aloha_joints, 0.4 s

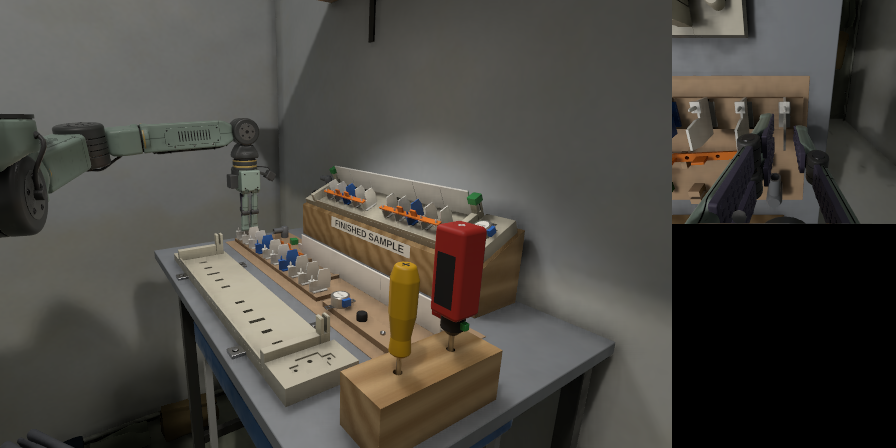R joints -71 96 87 80 84 94 -5, 734 305 56, 0 0 -100, 8 100 0, 20. Torso joints 617. Base. Camera 276 -690 339, 59 76 -26, 79 -61 1
[-1.244, 1.683, 1.526, 1.396, 1.468, 1.636, -0.080, 0.16, 0.617, 0.000, 0.000, 0.000]

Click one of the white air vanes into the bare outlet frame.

[-1.244, 1.683, 1.526, 1.394, 1.469, 1.635, -0.079, 0.00, 0.617, 0.000, 0.000, 0.000]
